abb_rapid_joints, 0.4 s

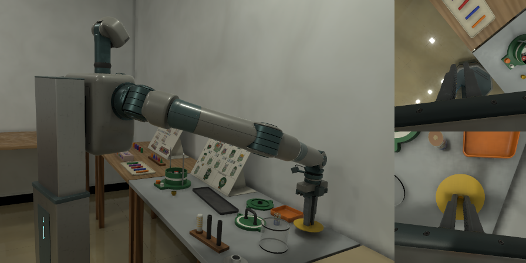R joints 67 61 -83 62 -94 72 -74, 611 -630 810, 0 -1 -100, 97 -26 0, 15. L joints 107 84 -94 132 100 -99 -90, 393 435 1077, 0 0 -100, 67 -74 0, 16. Torso joints 746. Base. Camera -546 -1138 1348, 70 70 -16, 71 -70 4
T_ROB_R: MoveAbsJ [66.7,61.4,-83.2,62.5,-94.0,72.3,-74.2], vmax, fine, tool0;
T_ROB_R: g_MoveTo 14.7;
T_ROB_L: MoveAbsJ [106.7,83.9,-93.7,131.7,100.0,-98.5,-89.5], vmax, fine, tool0;
T_ROB_L: g_MoveTo 16.3;
Set_torso [746.4];
Set_base [0.0,0.0,0.0];

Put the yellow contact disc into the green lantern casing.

T_ROB_R: MoveAbsJ [71.1,63.8,-82.6,79.6,-96.8,79.1,-59.3], vmax, fine, tool0;
T_ROB_R: g_MoveTo 0.0;
T_ROB_L: MoveAbsJ [106.7,83.9,-93.7,131.6,99.9,-98.5,-89.6], vmax, fine, tool0;
